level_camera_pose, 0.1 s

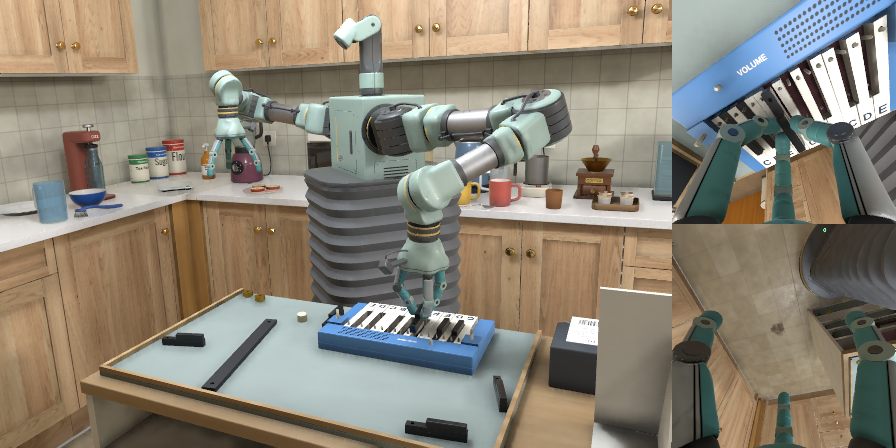R -318 228 1727, 0 100 0, 32 0 -95, 142, tips 0 -82 147, 71 41 147, -71 41 147. L 148 425 1045, -1 99 12, -90 -6 43, 11, tips 0 16 146, 10 -7 145, -10 -7 145. Base. Camera 505, -1 23 97, 100 4 0
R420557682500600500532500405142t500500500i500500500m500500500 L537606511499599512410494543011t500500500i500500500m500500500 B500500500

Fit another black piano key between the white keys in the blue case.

L537608511499599512410494543000t500495498i497503499m503504498
